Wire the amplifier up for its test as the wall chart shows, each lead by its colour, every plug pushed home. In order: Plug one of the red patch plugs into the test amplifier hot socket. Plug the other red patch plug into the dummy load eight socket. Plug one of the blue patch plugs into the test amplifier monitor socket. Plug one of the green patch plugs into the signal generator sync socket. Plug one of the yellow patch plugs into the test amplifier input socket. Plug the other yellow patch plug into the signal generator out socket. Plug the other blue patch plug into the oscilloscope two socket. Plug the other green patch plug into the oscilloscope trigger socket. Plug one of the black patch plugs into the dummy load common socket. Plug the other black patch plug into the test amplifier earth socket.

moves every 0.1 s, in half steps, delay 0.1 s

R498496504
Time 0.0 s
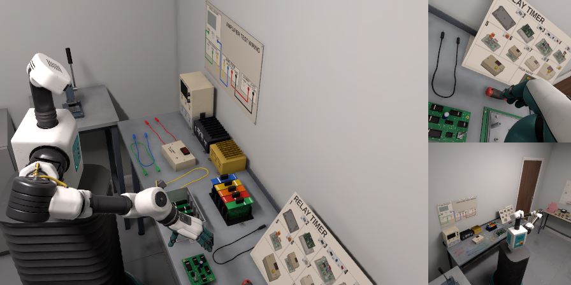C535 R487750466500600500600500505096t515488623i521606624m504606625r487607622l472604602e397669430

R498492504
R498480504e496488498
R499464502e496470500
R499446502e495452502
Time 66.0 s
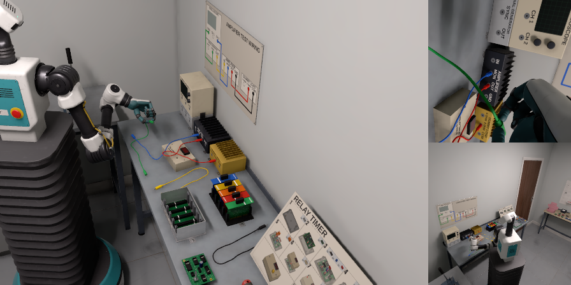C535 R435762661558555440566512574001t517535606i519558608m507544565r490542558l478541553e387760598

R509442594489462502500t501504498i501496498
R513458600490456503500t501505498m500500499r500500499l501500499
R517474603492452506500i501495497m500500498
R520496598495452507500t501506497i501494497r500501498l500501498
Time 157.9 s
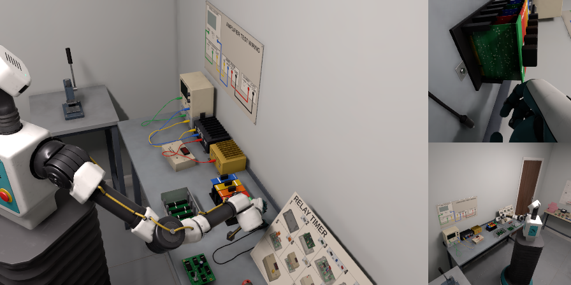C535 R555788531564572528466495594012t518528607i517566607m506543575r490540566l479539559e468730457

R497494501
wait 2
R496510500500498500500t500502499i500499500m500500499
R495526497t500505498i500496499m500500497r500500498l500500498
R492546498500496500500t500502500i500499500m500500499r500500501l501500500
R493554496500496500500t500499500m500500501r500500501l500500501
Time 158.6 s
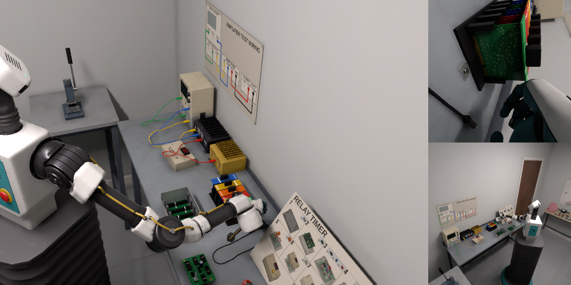C535 R555790531564572528465495593009t517530606i518565607m506543573r490540565l479539559e468731459

R496550500500496500500t500498501l500500501
R499538502
R500522504
R496512503t500505500i501495500
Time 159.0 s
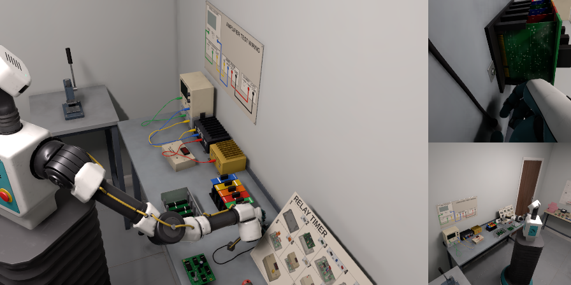C535 R555800531563572530463494593010t517529606i517565607m506543574r490540566l478539560e468732467

R496504500
hold
Ri500495500
hold
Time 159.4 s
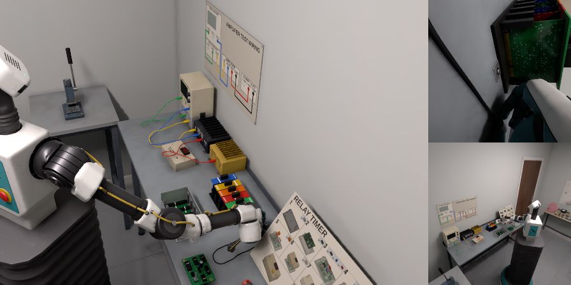C535 R556802531563572530463494593004t516533606i518562607m506543574r490540566l478539560e469732470

Rt501501500i500495500
Rt501499500i500499500
Rt502501499i501497499m500500498r500500498l501500499
Rt502504498i501495497m500500497r500500497l501500497
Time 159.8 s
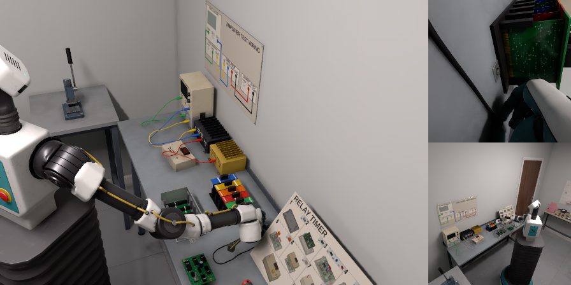C535 R556801531563572530463494593002t516534606i518559608m506543574r490540566l478539560e469732470

Rt502505498m500500497
Rt501506498i501494497m500500497r500500497l501500497
R493498496i501494498m500500497r500500497
R493490496m500500497l500500498
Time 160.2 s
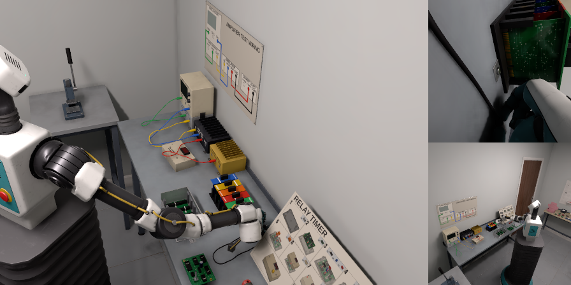C535 R556802531563572530463494593001t517535605i518558607m506543571r490540563l479539557e469732470

R496472495i501493497m500500497r500500497l500500498
R497450496498498499500
R496426495499490497500t500504499i501495498m500500497r500501497l500501498
R491410495501480498500t500502500i501497499m500500497
